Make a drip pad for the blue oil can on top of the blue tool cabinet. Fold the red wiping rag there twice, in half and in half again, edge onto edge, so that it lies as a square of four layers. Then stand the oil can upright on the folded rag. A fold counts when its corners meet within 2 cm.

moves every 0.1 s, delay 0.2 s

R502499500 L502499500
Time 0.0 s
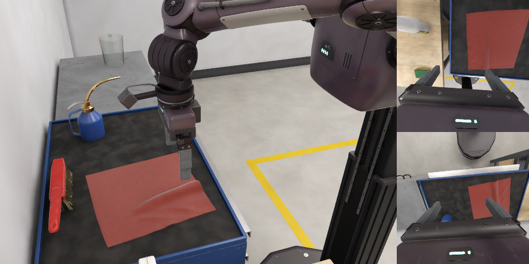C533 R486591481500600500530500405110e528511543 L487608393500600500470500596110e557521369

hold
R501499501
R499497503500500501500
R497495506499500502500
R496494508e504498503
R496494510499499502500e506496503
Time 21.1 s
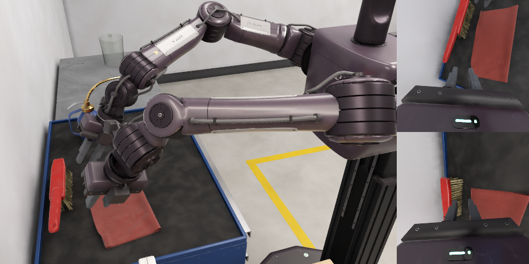C533 R420646438449582475572557540025e507570508 L445625383450584520580536548025e558559364

R505499503506488502500 L521451488497492496500
R506499503506486502500 L524453487497493497500e509482508
R506500504507485502500 L527458486497494497500e509484506
R505500503507484502503e498505500 L527464485497494496500
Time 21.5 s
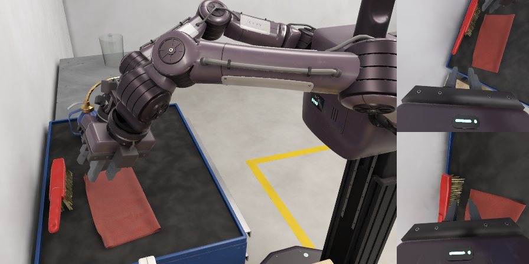C533 R421646439452583473560554559025e507569509 L455601377453588510575534557025e564548366

R505500503508484502500e497509501 L527469484497494497500
R505501504508484502500e497509500 L527474484497494497500
R505500503508484502500 L527478484498495497500
R505500504507484502500 L527481484498495497500
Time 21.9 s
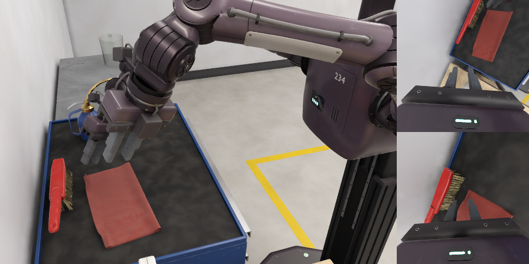C533 R422646440456585472544548576025e507570511 L465589371456590503572533561025e572541367

R506500503507483502500e499503498 L528484484498495497500
R506500504508484502500e499504497 L528487485498496498500
R506501504508484502500 L527490485498496498500
R505501503508484503500 L527492485498496498500
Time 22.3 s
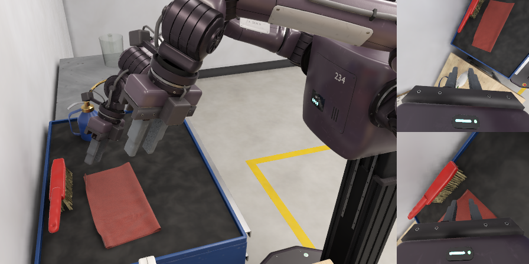C533 R424647441460587471521539590028e507569512 L476582363459591497568533565025e580536365

R505500503507484503503e499502495 L527495486498496498500
R505500504507483502500e498506496 L527498486499496498500
R505501505508483502500e499504494 L527500485499496497500
R506501504508484502500e500500492 L526503485498496497500
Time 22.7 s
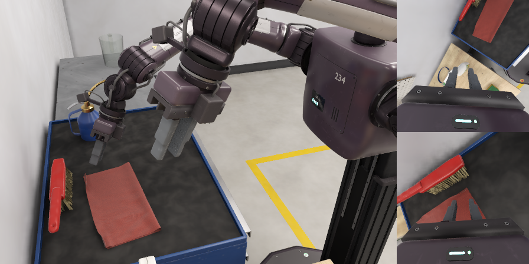C533 R426647442464589472496528596028e507569512 L488580357462592493565532569025e588535362

R506500504508484502500e499502493 L526507486498496498500
R505500504508484502500e499504493 L527510486498496498500
R505501504507484502500e499503492 L527515486498495498500
R505502504507485502500e499504494 L526521486498495498500
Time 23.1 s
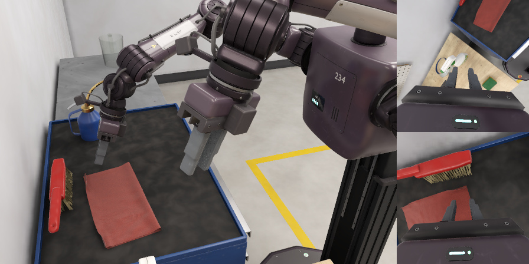C533 R428648444468591475471516594031e507569510 L499583350466593488562532572025e596536357

R504501504505490502500 L525531486498495497500
R504502504502496500500 L524539487498495497500
R504502504500499500500 L520546490e511519482
R503502503 L514547494e508519484
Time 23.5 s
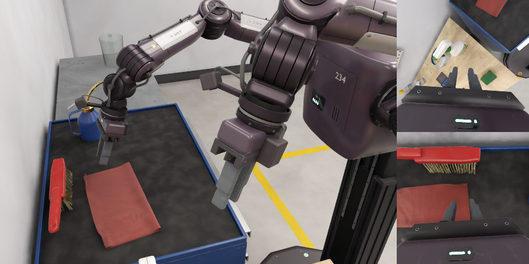C533 R429649445470592477456508589031e507569510 L510596343470594482557532575025e604542348

R502501502 L508540498e501519486
L504531500e496520487
R501501502 L501517501e494513492
Le495504498
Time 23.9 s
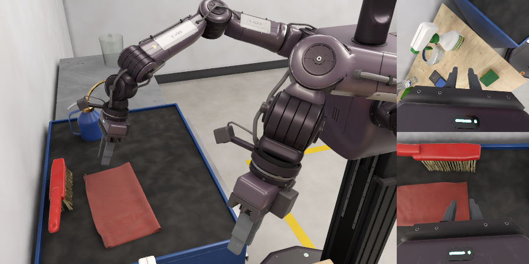C533 R430650445470592476456509589031e507569511 L514615341471594482557532576025e607551341

hold
hold
hold
hold
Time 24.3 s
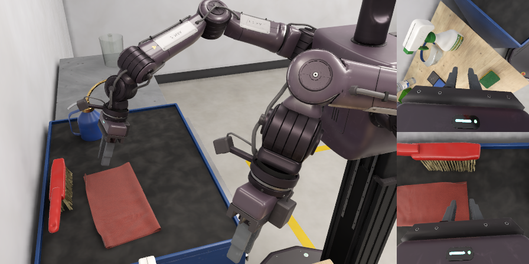C533 R430650446470592476456509589031e507569512 L514616341471594482557532576025e607553340

hold
hold
L501499502
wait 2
R501499501
R501503502
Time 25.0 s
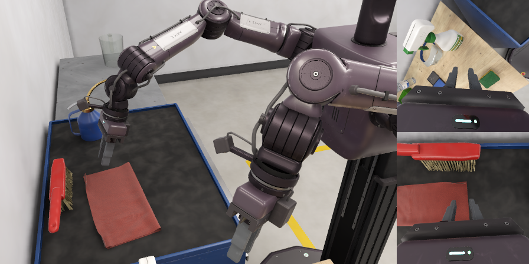C533 R430650445470592476456509589031e507569511 L514616341471594482557532576025e607552340

R502509504500501500500
R502515505
R502518503500502500500
R501517502
R501515501
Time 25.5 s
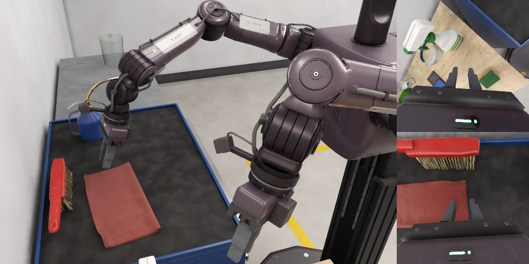C533 R430655446470592477457508590031e506572512 L514616341471594482557532576025e607552340

R501509501500500500491
R502504501
R502504500500500500484
R503504499
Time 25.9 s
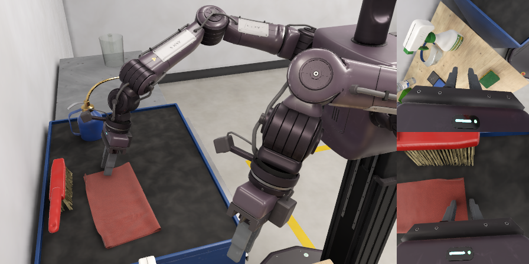C533 R430660446469592477458508590031e506574511 L514616341471594482557532576025e607552340

R505504495499499499477
R505504494
R504504498 L501500500
R504504497
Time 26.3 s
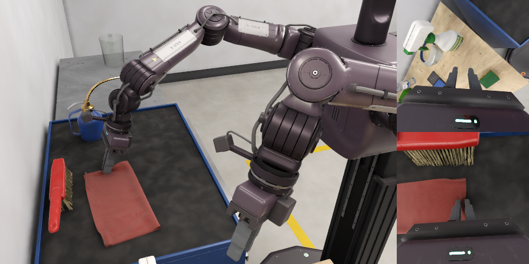C533 R430660445469592477458508590003e506574511 L514616341471594482557532576025e607552340

R504504497
R503504498
R504501498
R504495497
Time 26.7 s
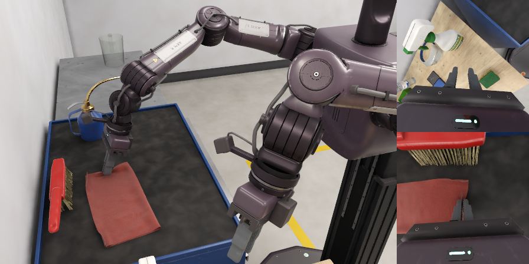C533 R431660444469592477458508590003e506574510 L514616341471594482557532576025e607552340

R505484494500500501500
R506472491
R508466488500500502500
R509464484500500503500
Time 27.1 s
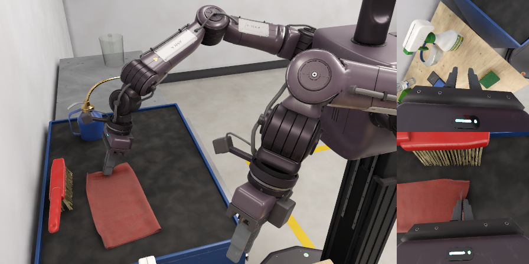C533 R432656441468592477458508590003e506571510 L513616341471594482557532576025e607553340

R510465479500500503500
R512467476500500504500
R514473473500501504500
R515477470500501504500
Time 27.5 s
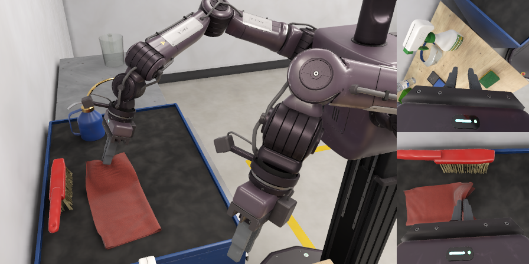C533 R436640433464591477458506590003e509564506 L514616341471594482557532576025e607552340

R514484471500500504500
R513491475500500504500
R509497484e504499484
R504499494e503499491
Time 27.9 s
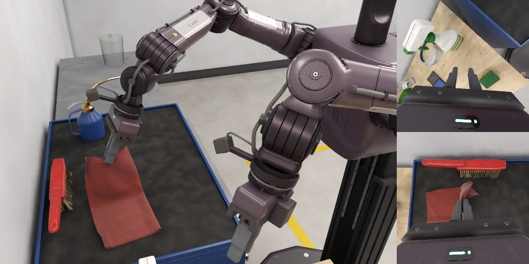C533 R442632420459588477458504591003e512561498 L514616341471594482557532576025e607552340

hold
hold
hold
hold
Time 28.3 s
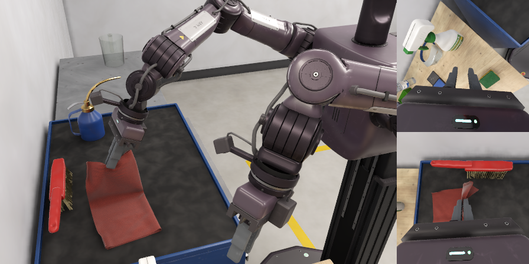C533 R443631417458588477458503591003e512560496 L514616341471594482557532576025e607552340

hold
hold
hold
hold
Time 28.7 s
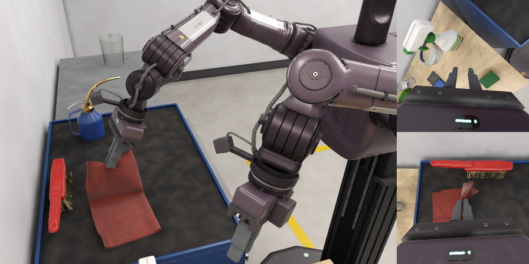C533 R443631416458588477458503591003e512560496 L514616341471594482557532576025e607552340

hold
hold
R506501493500500502500
R510505483500500503500
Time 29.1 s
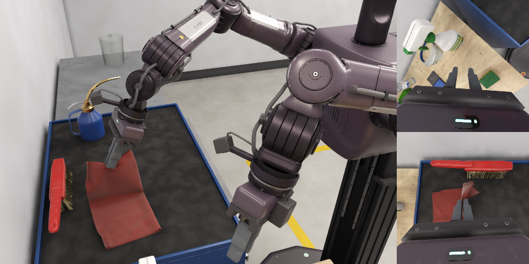C533 R443631417458588477458503591003e512560496 L514616341471594482557532576025e607552340

R513510477500500503500
R514514476500501503500
R513518477500501504500
R513520478500500504500
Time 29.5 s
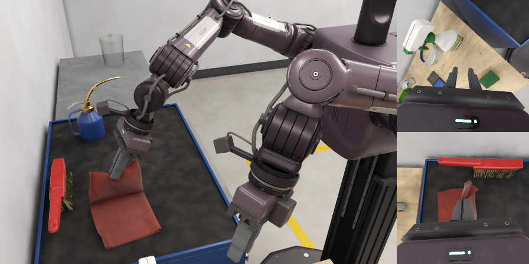C533 R448636407454586478458501591003e513562489 L514616341471594482557532576025e607552340

R513522479
R512523480500500502500
R511524481
R510524482500500501500
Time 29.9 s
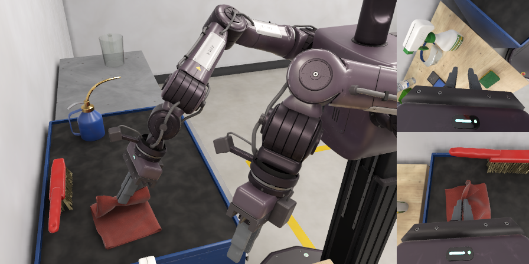C533 R453646397450584478459499591003e515568480 L514616341471594482557532576025e607552340

R508520487500500501500
R505515492500500501522
R503508498
hold
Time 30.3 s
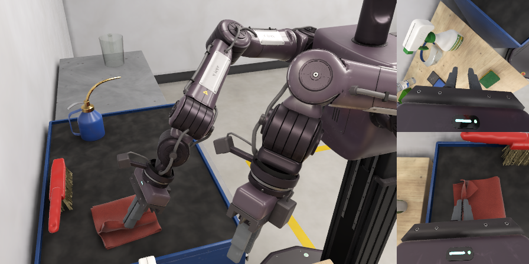C533 R456655390449583479459498591003e517575472 L514616341471594482557532576025e607552340

hold
hold
hold
hold
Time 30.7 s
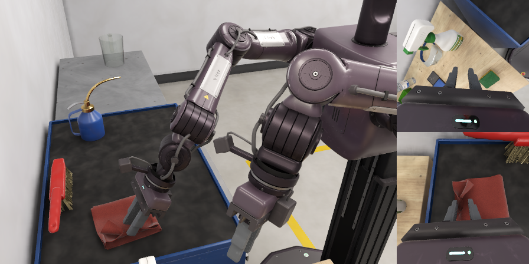C533 R457656390449583478459498591025e517575472 L514616341471594482557532576025e607552341

hold
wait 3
R500499502
hold
hold
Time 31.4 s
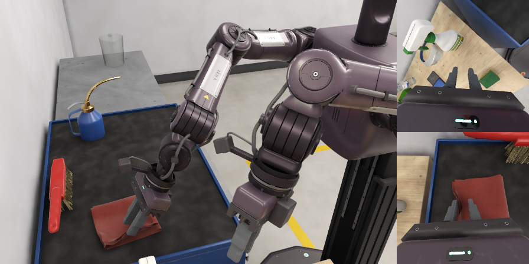C533 R457656390449583478459498591025e517575472 L514616341471594482557532576025e607552340

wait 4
R503491498
R505483494
R504477496
R502475500
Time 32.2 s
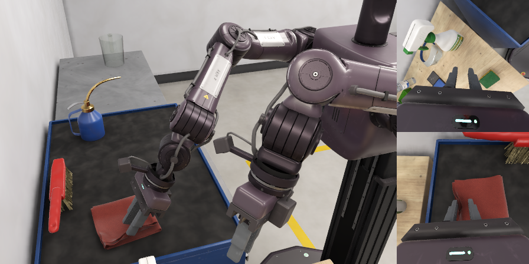C533 R457653389449583478459499591025e518574471 L514616341471594482557532576025e607552340

R501483502
hold
hold
hold
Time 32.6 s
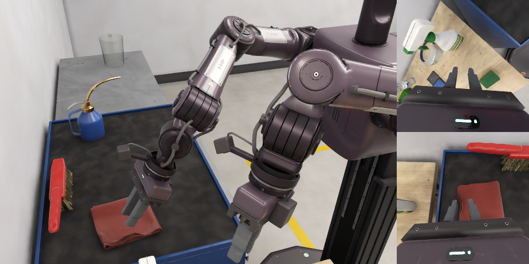C533 R458645388449583478459498591025e519571471 L514616341471594482557532576025e607552341

hold
hold
R491501498498499502493
R479503495497498504488
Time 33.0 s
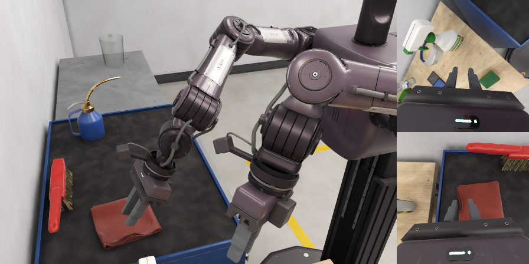C533 R458646388449583478459498591025e519571471 L514616341471594482557532576025e607552340

R474506493497497506500
R474508492497497506500
R480512495497497504500
R488516498498498503500
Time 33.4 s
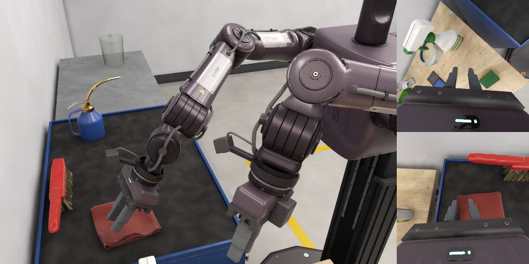C533 R447649384444579473455499589013e519577468 L513616341471594482557532576025e607552341

R495515501
R500513501e501518497
R502512502e500517498
R501512503e502514496
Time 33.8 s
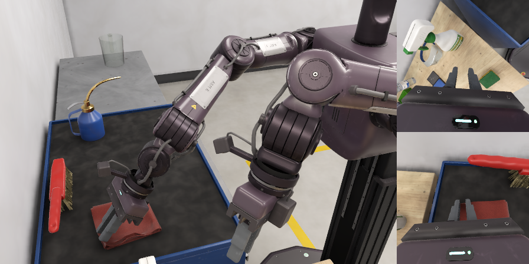C533 R443655382443577471454499589013e519584467 L514616341471594482557532576025e607552340

R501506502e503509496
R502501502e502507497
Re502507497
hold
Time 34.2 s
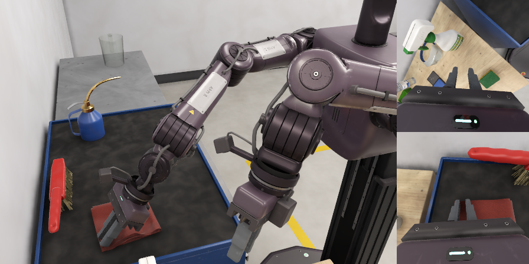C533 R443658383443576471454499589013e518587467 L514616341471594482557532576025e607552341

R502500503
R502490504
R502478508500501500508
R502468519499504501500
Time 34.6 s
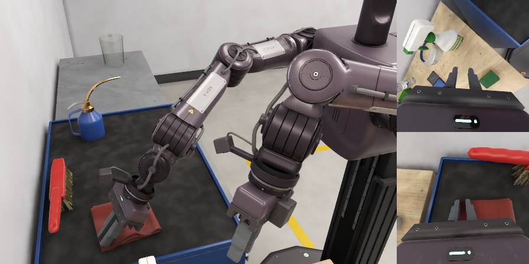C533 R443657383443577471454499589013e518586468 L514616341471594482557532576025e607552341

R503464532499506503528
R502469544499509505500e488471534
R500478552500511505532
R498485555500512505500
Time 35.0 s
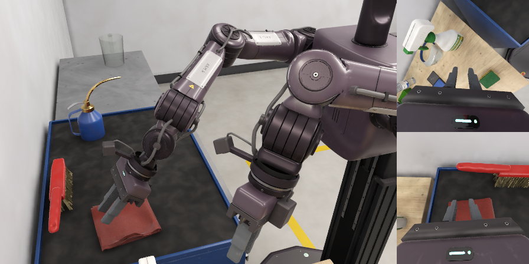C533 R444643395437573475462499593041e513573481 L514616341471594482557532576025e607552341

R496489556499512506525
R495492556499512506500
R495494557500512506525
R494495557500512506500e498495529
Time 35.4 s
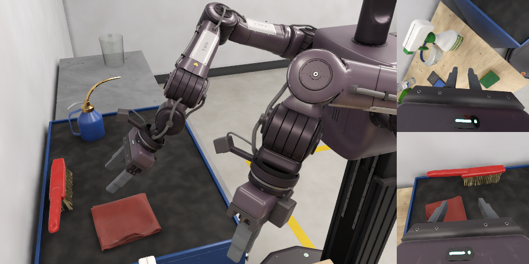C533 R442638419427567487480497598080e509567498 L514616341471594482557532576025e607552340

R493495557499511506516e499495528
R492497557499512506500e500497527
R491497557500512506500e500500525
R490499556500512505500e501501525
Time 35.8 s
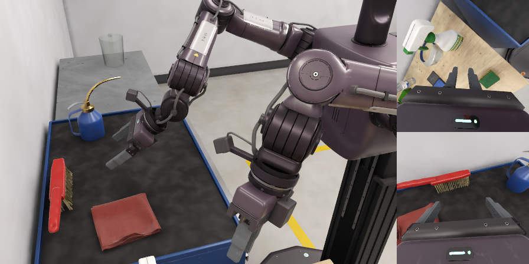C533 R438636444420560499497498600110e509564512 L514616341471594482557532576025e607553340

R489500556499512506500e501503523 L501499501
R489500556499512506500e502504523
R488502555500511505500e502505523
R485505552500507503500e503511531
